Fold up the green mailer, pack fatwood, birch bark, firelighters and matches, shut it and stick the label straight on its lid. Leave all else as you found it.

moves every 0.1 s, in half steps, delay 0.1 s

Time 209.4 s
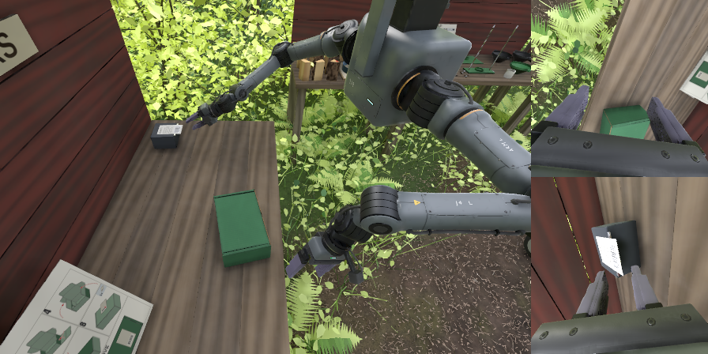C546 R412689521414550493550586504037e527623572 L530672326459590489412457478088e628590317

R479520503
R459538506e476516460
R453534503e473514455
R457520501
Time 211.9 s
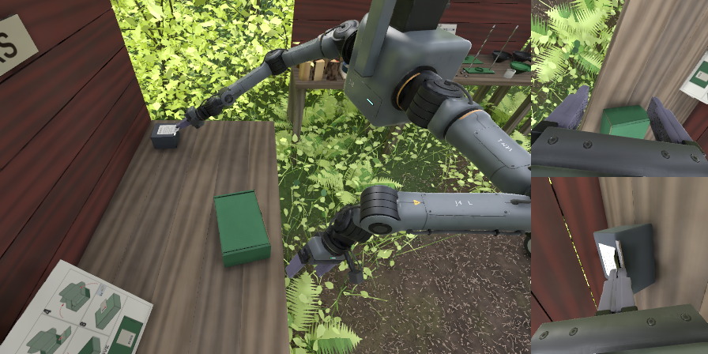C546 R396693522414550494550587503000e518626559 L530672326459590489412457478088e628590317

R514468500
R512466504
R508464501
R508466501
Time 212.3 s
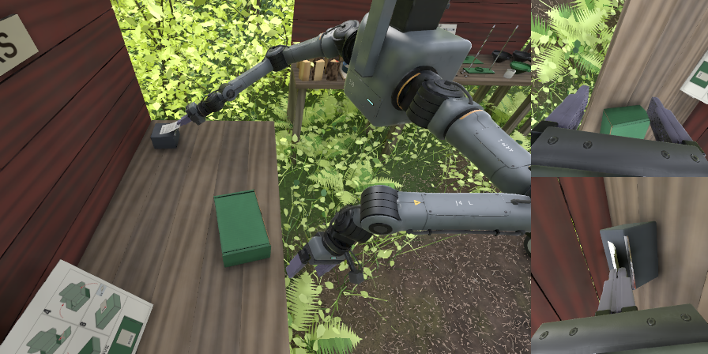C546 R399686522414550494550586503000e520622565 L530672326459590489412457478088e628590317

R510466500
R510466500
R510462502
R514458500
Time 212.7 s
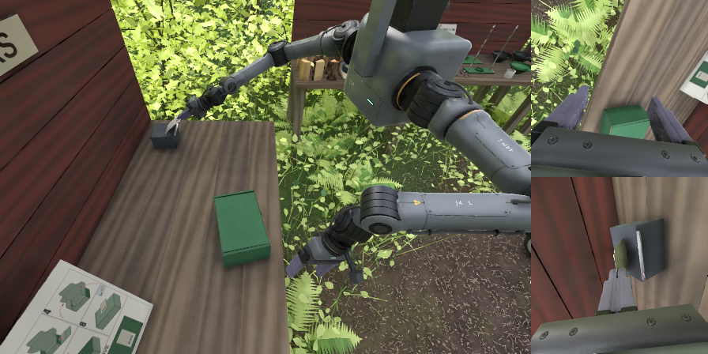C546 R401679522414550494550586503000e522619569 L530672326459590489412457478088e628590317

R522456491
R530460474500498500500e507480519
R541476446e503490509
R551494421500496500500e499504496
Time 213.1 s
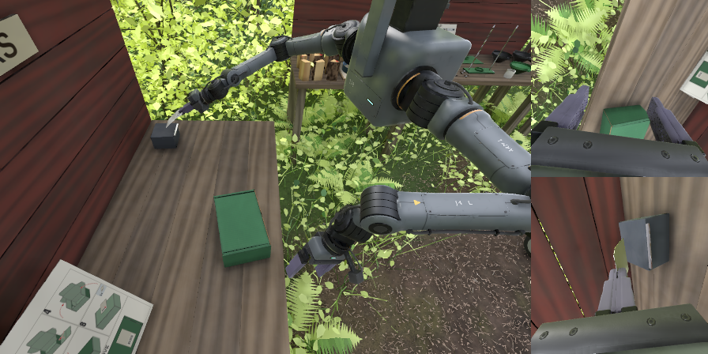C546 R407669518414550493550587504000e523615573 L530672327459590489412457478088e628590317

R557504408500496500500e494512487 L500500498
R555504408500496500500
R555502408
R556502406500496500500
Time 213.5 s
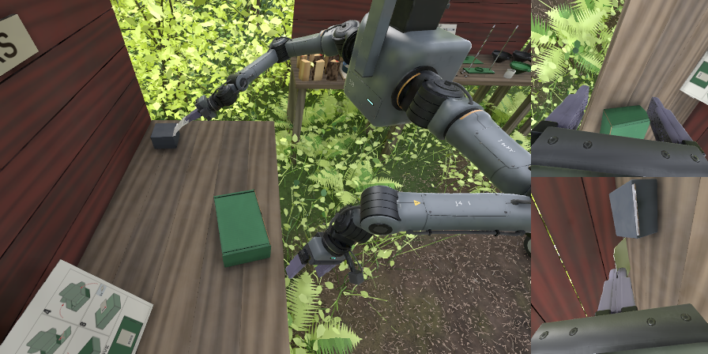C546 R419670498414550491550587505000e522619569 L530672326459590489412457478088e628590317

R556504406
R555502410500498500500
R555502410500496500500
R555502408500496500500e479512452
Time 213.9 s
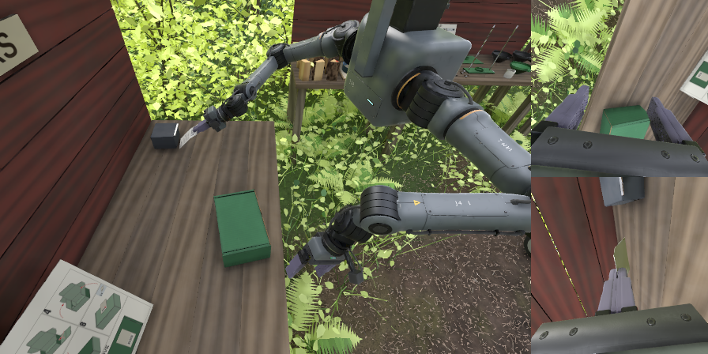C546 R432670477414550489550586506000e519624561 L530672326459590489412457478088e628590317

R555502408500496500500
R555500408500496502500
R557504408500496500500
R555502408
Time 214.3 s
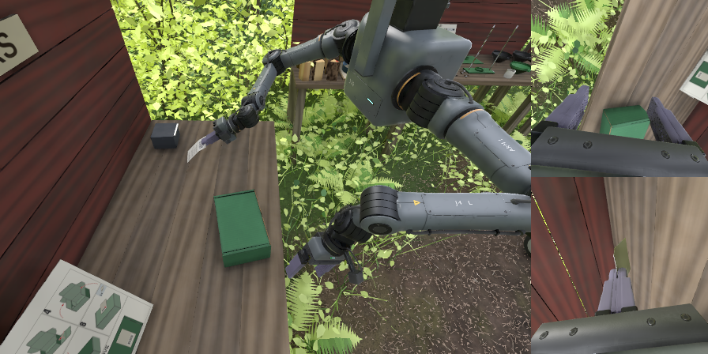C546 R444671456414550486549587508000e514627548 L530672326459590489412457478088e628590317

R555502408500498500500
R555502408500496500500
R555502408500496500500
R555500408500496500500
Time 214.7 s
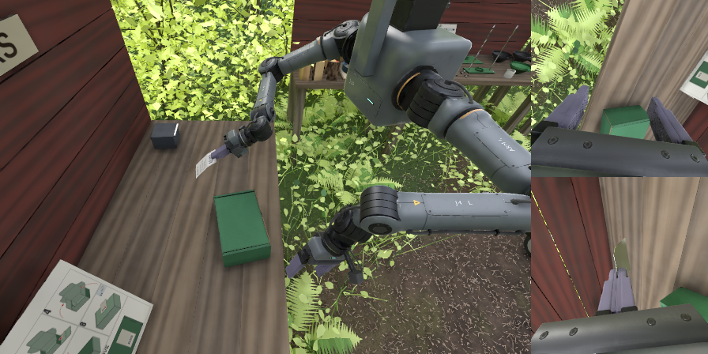C546 R456671436415550484549587509000e510628531 L530672326459590489412457478088e628590317

R555502408500496500500
R557502408500496500500
R557502410500496500500
R557502408
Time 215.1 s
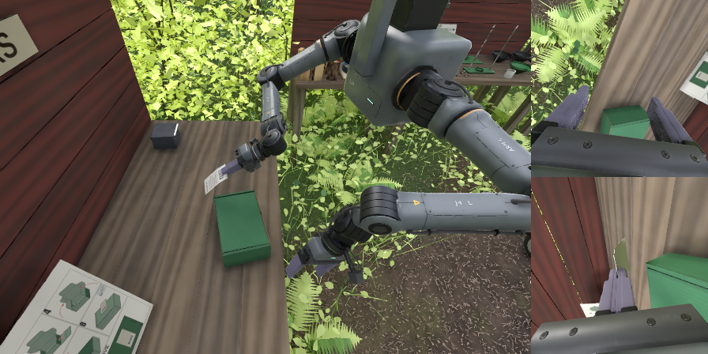C546 R469671415415550482549587511000e511630512 L530672326459590489412457478088e628590317

R555502408500496500500
R557502408
R557502410500496500500
R554502415
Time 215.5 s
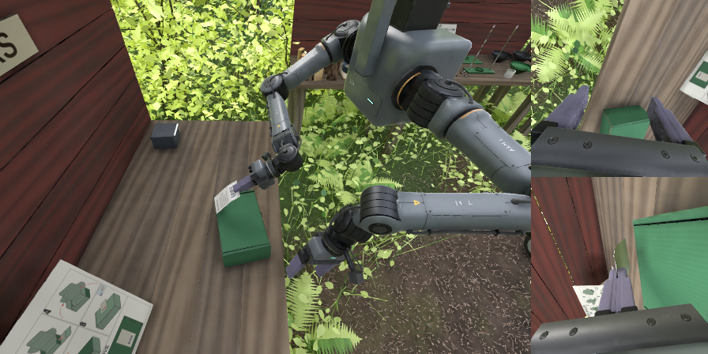C546 R481672394416550480548587512000e516631492 L530672326459590489412457478088e628590317

R533500448
hold
R498500502500498500500
hold
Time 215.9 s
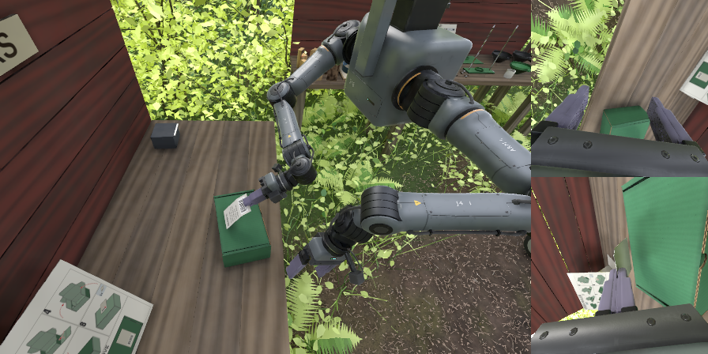C546 R487672385416550479548587512000e520631485 L530672326459590489412457478088e628590317

R500502500
R499512504
R499526508500502500500
R501532508
